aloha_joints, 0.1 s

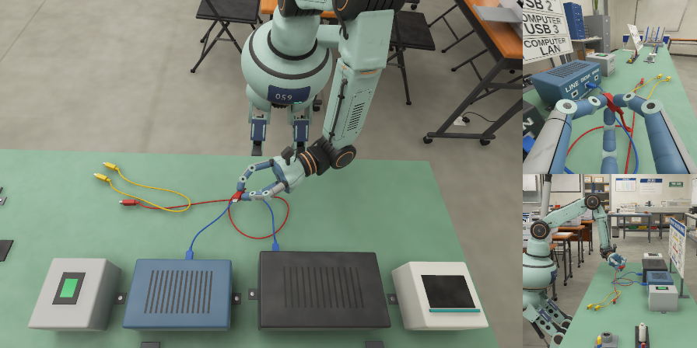R joints -10 47 114 76 -81 111, 489 -149 114, 42 -90 -15, -81 -30 -50, 12, tips 0 -13 145, 13 6 145, -12 6 145. Torso joints 230. Base. Camera 806 -148 713, -53 6 -85, 2 100 6
[-0.172, 0.822, 1.994, 1.327, -1.410, 1.936, 0.08, 0.000, -0.013, 0.145, 0.013, 0.006, 0.145, -0.012, 0.006, 0.145, 0.230, 0.000, 0.000, 0.000]

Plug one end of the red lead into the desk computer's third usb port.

[-0.268, 0.855, 2.015, 1.297, -1.478, 1.810, 0.06, 0.000, -0.014, 0.145, 0.010, 0.006, 0.144, -0.010, 0.006, 0.144, 0.230, 0.000, 0.000, 0.000]
